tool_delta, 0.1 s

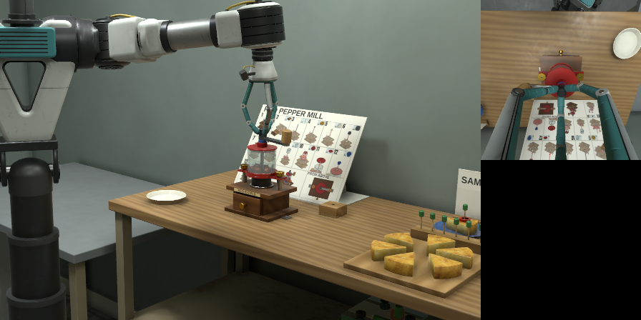R 69 322 1863, 3 100 4, -31 -3 95, 14, tips 0 -12 199, 13 7 199, -11 7 199. Base. Camera 566, 0 21 98, 100 -1 0

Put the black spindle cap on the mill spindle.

R500500501500500500486t501510497i483491493m514494495 B500500500
